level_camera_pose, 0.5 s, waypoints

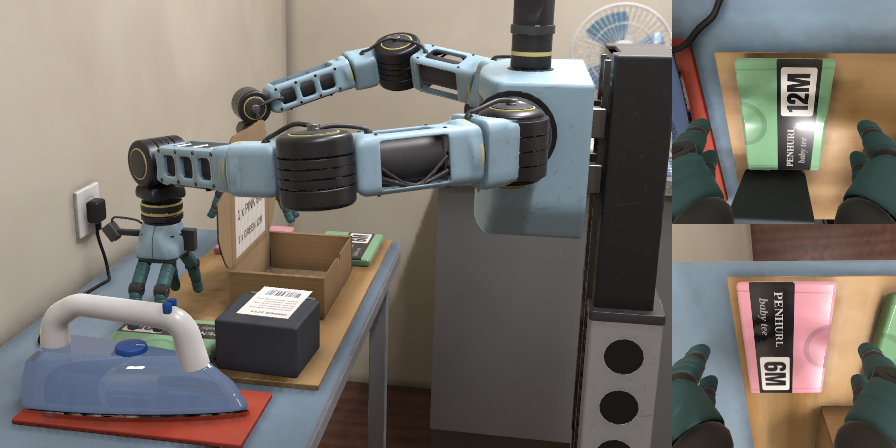R -163 493 1749, 0 100 0, 98 0 -20, 112, tips 19 -80 122, 19 80 122, -19 80 122, -19 -80 122. L -247 494 1256, 0 100 0, 21 0 98, 112, tips 19 79 122, 19 -80 123, -19 -80 123, -19 80 123. Base. Camera 561, 0 28 96, 100 0 0
R459623687500600500598500480112t500500500i500500500m500500500r500500500 L438624564500600500521500598112t500500500i500500500m500500500r500500500 B500500500

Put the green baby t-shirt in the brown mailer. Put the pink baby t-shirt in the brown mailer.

R460632687t500505504i500494504m500494504r500506504 L438632564500600500521500598112t500495504i500507504m500507504r500493505
